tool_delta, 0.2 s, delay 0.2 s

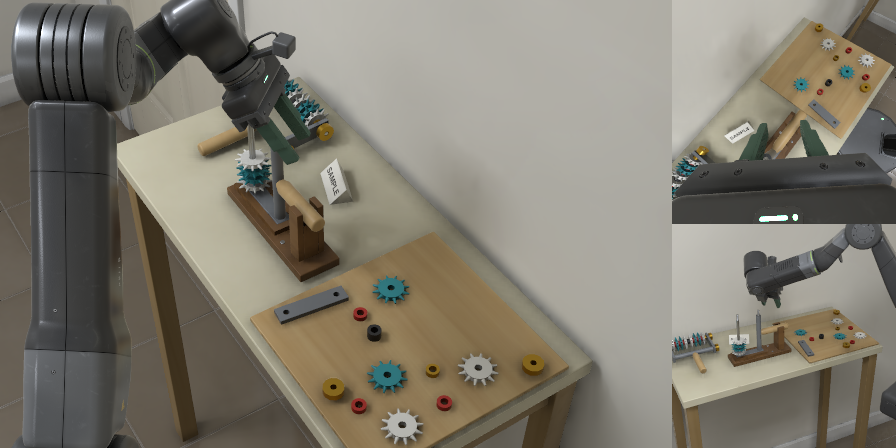R -60 893 1085, 52 84 -14, -26 0 -97, 46. Camera 1102, 0 70 72, 100 0 0

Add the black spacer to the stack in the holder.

R530563566498500503500
